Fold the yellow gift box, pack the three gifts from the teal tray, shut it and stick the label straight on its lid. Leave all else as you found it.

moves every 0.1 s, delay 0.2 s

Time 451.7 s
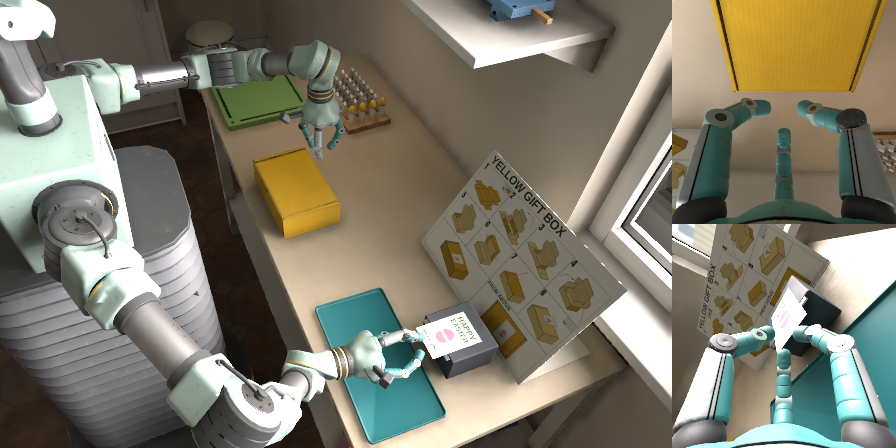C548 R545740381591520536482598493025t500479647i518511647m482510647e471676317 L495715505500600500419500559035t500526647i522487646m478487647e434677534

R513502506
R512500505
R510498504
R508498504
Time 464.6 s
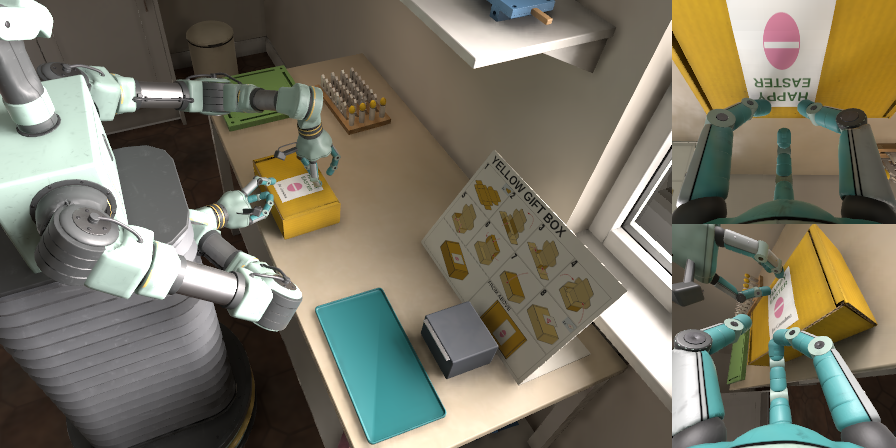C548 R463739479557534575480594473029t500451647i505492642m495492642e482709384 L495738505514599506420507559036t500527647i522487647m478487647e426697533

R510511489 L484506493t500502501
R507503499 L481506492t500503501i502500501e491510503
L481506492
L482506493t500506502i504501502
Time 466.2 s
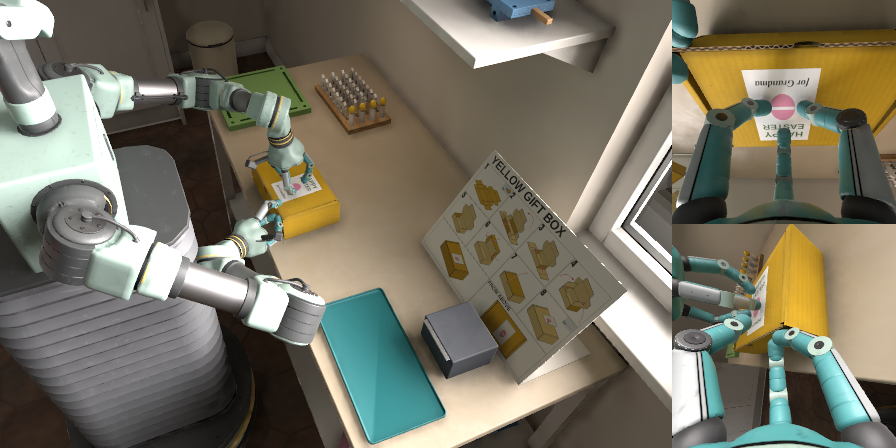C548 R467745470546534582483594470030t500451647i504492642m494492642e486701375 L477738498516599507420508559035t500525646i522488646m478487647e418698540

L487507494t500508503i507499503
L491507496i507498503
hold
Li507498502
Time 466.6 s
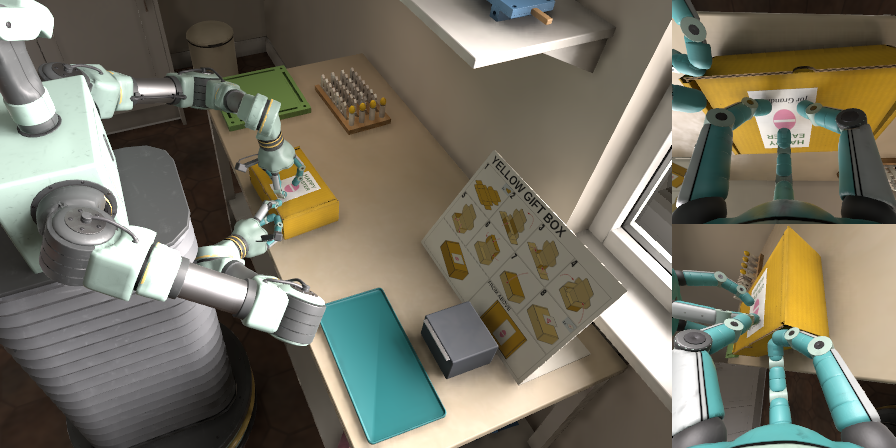C548 R467745470546534582483594470030t500451647i504492642m494492642e486701375 L472738495515599507420508559035t500526646i523488646m478487647e417698541

hold
Lt500507502
Li506498502
hold
Lt500506502
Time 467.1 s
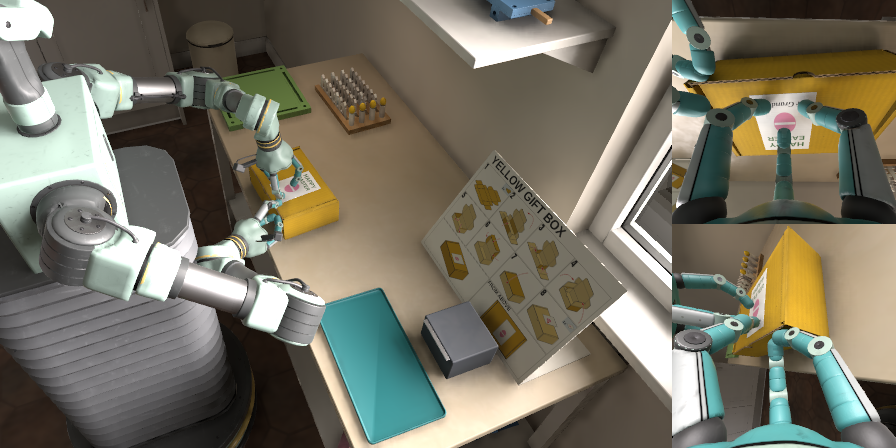C548 R468745470546534582483594470030t500451647i504492642m494492642e486701375 L472738495515599507420508559037t500527647i523488647m478487647e417698541

R500498499500499500500t500517500i499507498m501508498 L497504500t500512501i511494501m495497500
R495497491500498500500i527520505m476522505 L497495500t500522500i520489500m487493500
R493496482500497500500i528520505m475522505 L498484500t500527500i524487500m487492500
R494494474500497499500i522518504m479518504 L500472500500500500500t500522499i520488499m490494500
R499492469501497499500i509511501m491509501e499488464 L504463500499500502500t500500499i502497499e513471504
R505491464503496498500m498504500e494488450 L510459503498500504500t500491500i494502500e515467501
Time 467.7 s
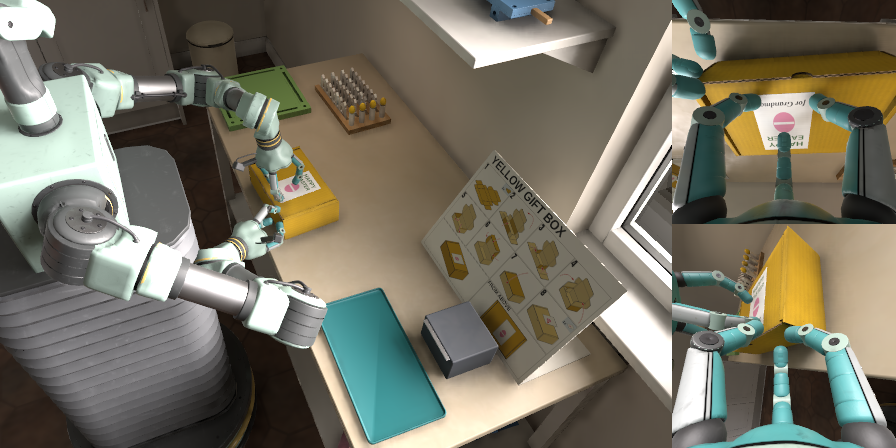C548 R466745466544534583484594470041t500467647i525508646m476510646e487700369 L471736495514599506420508559073t500549647i541478647m467481647e419693543

R510491461504496498500i500502500m500501500e490487441 L517457506497500507500t500489500i491504500e517463497
R512492462504497498500e486486442 L524453509496500510500e522458495
R511493469504497498500i499500500m501500500e485489451 L525456510496500511500
R506495481 L517470507t500499500i498501500
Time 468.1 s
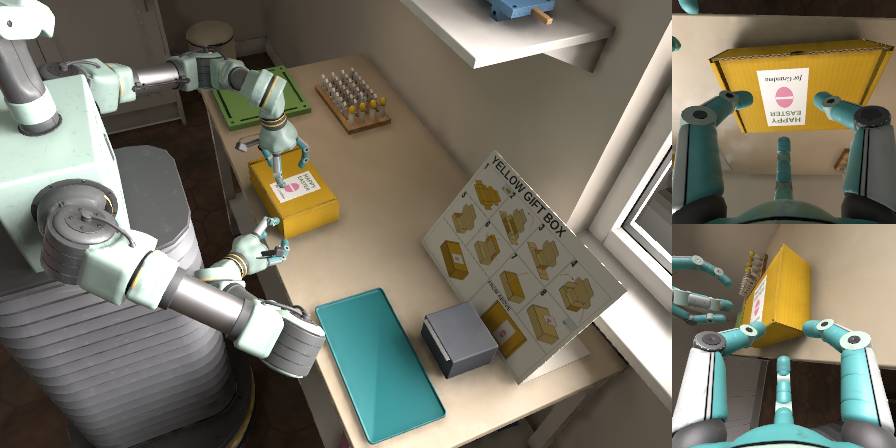C548 R469742453541530586487595472049t500468647i529516647m471516647e484695349 L476721497508600503420505559070t500544647i539478647m464479647e425679543

L506487503
hold
hold
hold
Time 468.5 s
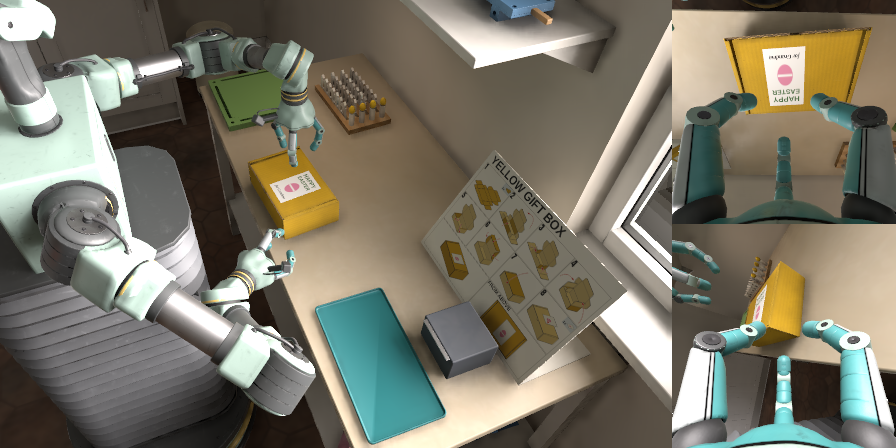C548 R472740447539527588489596475048t500468647i528516647m472516646e481694341 L481711499500600500419500559068t500542647i537479647m464479647e428672541

hold
hold
R499499501 L498500500
L498500501
hold
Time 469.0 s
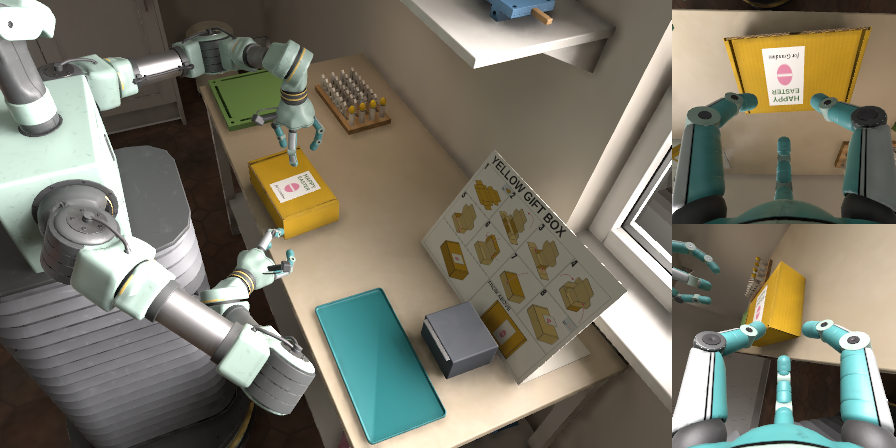C548 R472740447539527588489596475048t500468647i528516647m472516646e481694342 L481711499500600500419500559068t500542647i536479647m464479647e428672541

hold
hold
hold
hold
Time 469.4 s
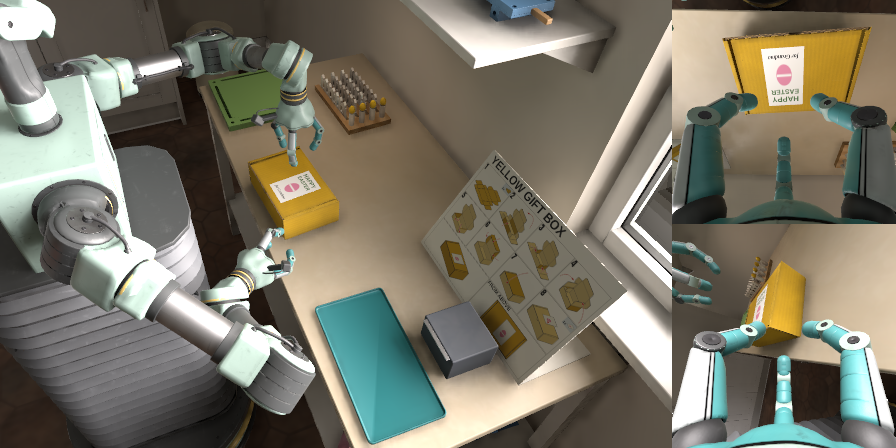C548 R472740447539527588489596475048t500468647i528516647m472516646e482694342 L481712499500600500419500559068t500542647i536479647m464479647e428672542

hold
hold
hold
hold
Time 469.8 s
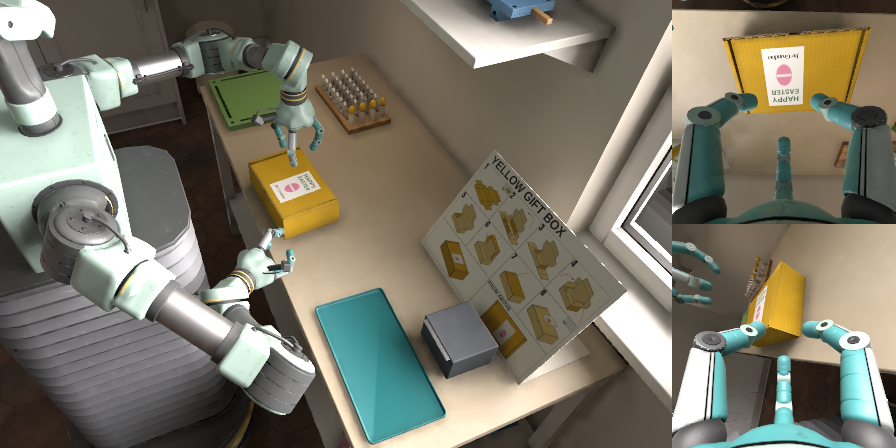C548 R472740447539527588489596475048t500468647i528516647m472516646e482694342 L481712499500600500419500559068t500542647i536479647m464479647e428672542

hold
hold
hold
hold
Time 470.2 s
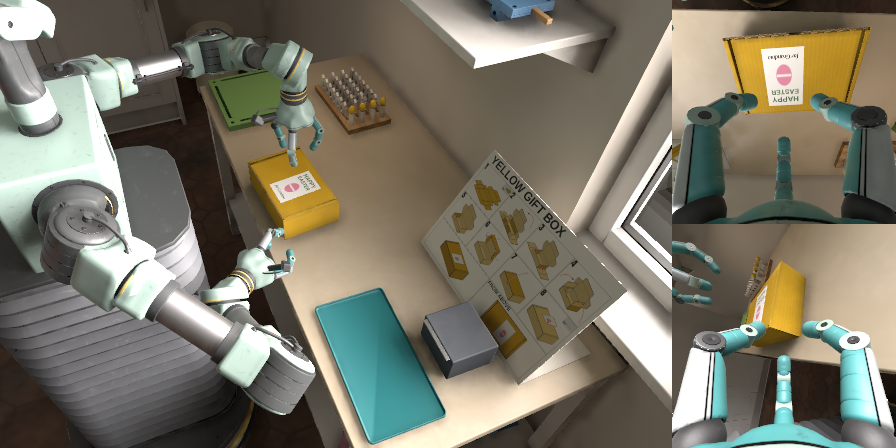C548 R472740447539527588489596475048t500468647i528516647m472516646e482694342 L481712499500600500419500559068t500542647i536479647m464479647e428672542

done
